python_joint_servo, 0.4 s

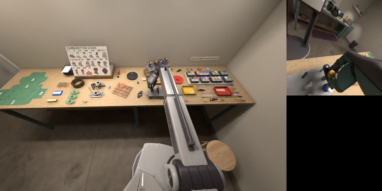R joints -23 87 239 30 -110 -123, 607 317 976, -1 -1 -100, -87 49 0, 20, tips 15 28 122, 24 63 123, 7 64 123, -8 31 78, -18 32 70. Torso joints 709. Base. Camera 22 197 1678, 54 19 -82, 34 -94 0
arm.servo_j([-0.393, 1.525, 0.239, 0.527, -1.917, -2.146])
arm.gripper.move(0.020)
arm.move_thumb(0.015, 0.028, 0.122)
arm.move_index(0.024, 0.063, 0.123)
arm.move_middle(0.007, 0.064, 0.123)
arm.move_ring(-0.008, 0.031, 0.078)
arm.move_little(-0.018, 0.032, 0.070)
torso.move(0.709)
base.move(0.000, 0.000, 0.000)

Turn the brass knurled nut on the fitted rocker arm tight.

arm.servo_j([-0.356, 1.522, 0.203, 0.621, -1.725, -1.849])
arm.gripper.move(0.002)
arm.move_thumb(0.017, 0.044, 0.117)
arm.move_index(0.023, 0.056, 0.121)
arm.move_middle(0.005, 0.054, 0.120)
arm.move_ring(-0.008, 0.030, 0.074)
arm.move_little(-0.016, 0.031, 0.065)
